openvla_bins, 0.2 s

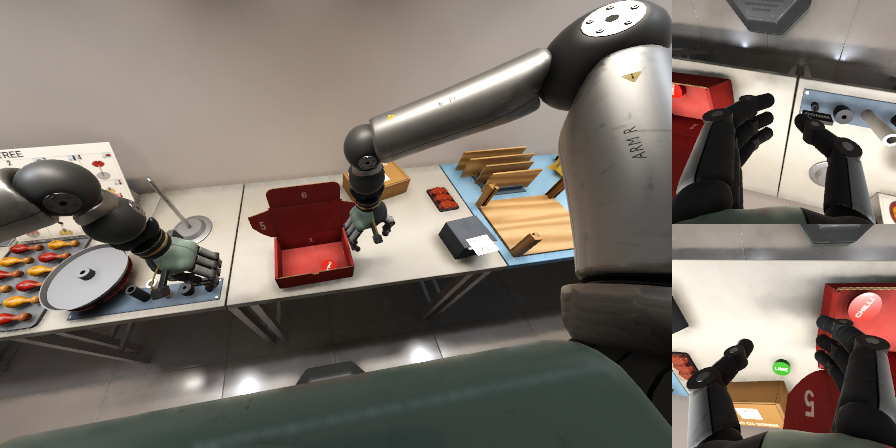R 98 36 647, 16 58 80, -96 28 -2, 74, tips 0 -46 145, 23 45 147, 0 45 147, -23 45 147. L -324 131 552, 16 59 79, -97 24 2, 24, tips 0 22 145, 23 -20 147, 0 -20 147, -23 -20 147. Base. Head -9 52. Camera 666, 0 -62 -79

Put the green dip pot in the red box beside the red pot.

166 114 138 127 122 125 150 128 128 128 128 128 128 128 128 128 128 128 128 128 128 128 128 128 128 49 128 128 128 128 128 128 128 128 128 128 128 128 128 128 128 128 128
